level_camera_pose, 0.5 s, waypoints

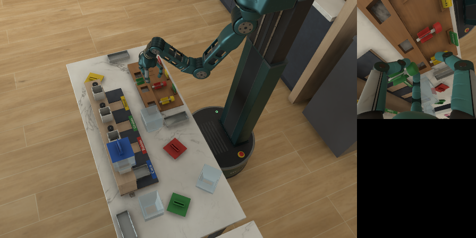R -80 1218 1063, 6 99 -15, 78 -14 -60, 51, tips 0 -24 152, 47 27 153, -19 11 153. Base. Camera 1347, 5 83 55, 100 -6 0
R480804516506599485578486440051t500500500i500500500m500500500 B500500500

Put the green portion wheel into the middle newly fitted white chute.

R458786478506599484578486440036t500509496m511494495
